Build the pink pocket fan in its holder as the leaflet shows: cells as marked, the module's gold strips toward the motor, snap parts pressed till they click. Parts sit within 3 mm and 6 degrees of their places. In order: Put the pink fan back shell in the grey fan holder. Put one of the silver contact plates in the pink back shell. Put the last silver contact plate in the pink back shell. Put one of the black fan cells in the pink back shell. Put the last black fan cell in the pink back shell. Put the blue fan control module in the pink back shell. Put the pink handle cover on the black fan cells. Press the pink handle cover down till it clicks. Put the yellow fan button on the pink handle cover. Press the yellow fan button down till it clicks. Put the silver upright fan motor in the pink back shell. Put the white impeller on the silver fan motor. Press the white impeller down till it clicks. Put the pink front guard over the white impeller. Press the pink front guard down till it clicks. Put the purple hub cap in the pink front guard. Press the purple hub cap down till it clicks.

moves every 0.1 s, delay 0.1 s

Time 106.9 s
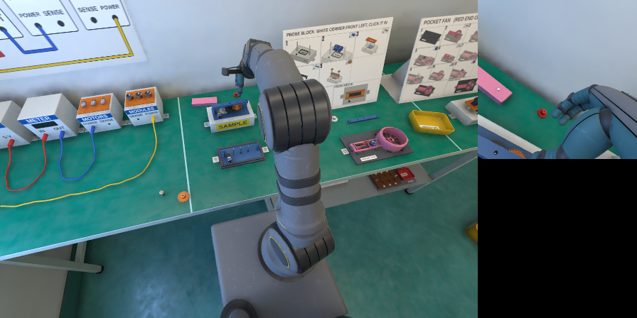C557 R501617404485599499493500600046t513510605i518568605m503569605e521550304

R441515529
R445515529500498503500
R449514527501498503500
R461511521
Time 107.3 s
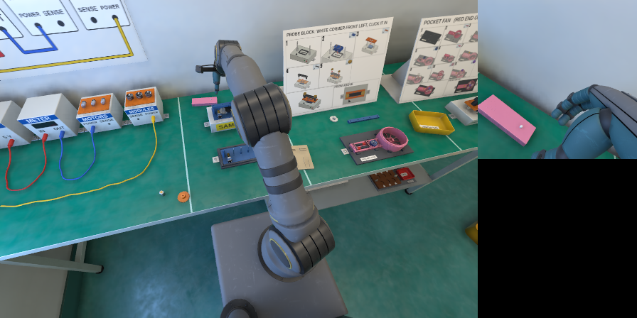C557 R480622413482598497491501600046t513510605i518568605m503569605e512561314

R473507515
R486503508
R495501504500500501500
hold
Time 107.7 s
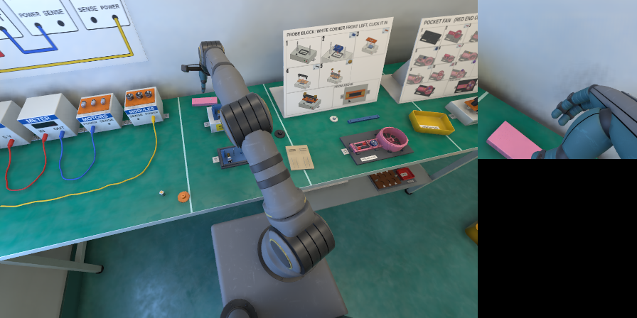C557 R468625419480598498490500599046t513510605i518568605m503569605e507571320

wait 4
R501499500
hold
hold
R501502500500500498500
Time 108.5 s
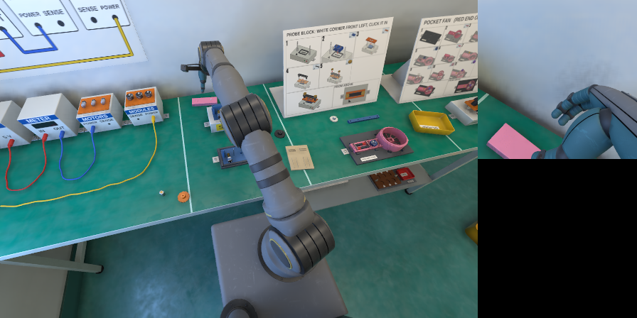C557 R468625420480598498490500599046t513510605i518568605m503569605e507571321

R500506500501500496500
R497514499501500491500
R496522498502500488500
R495530498501500486500
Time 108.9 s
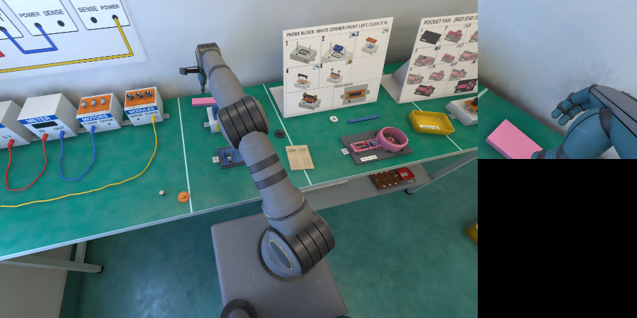C557 R468628419486599498490500599046t513510605i518568605m503569605e506572321

R496533498502500487500
R498532499501500491500
R499528499e489513500
R500521500
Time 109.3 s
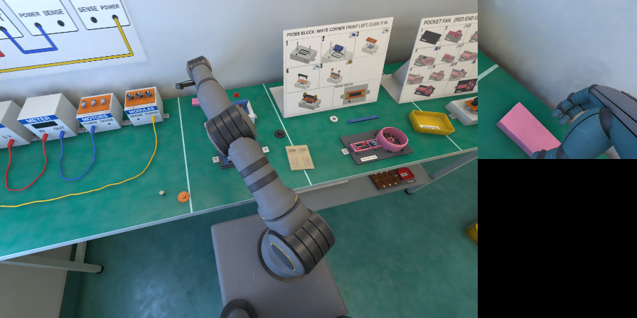C557 R467639419500600500490500599046t513510605i518568605m503569605e500578321

R500514500
R501507500
hold
hold
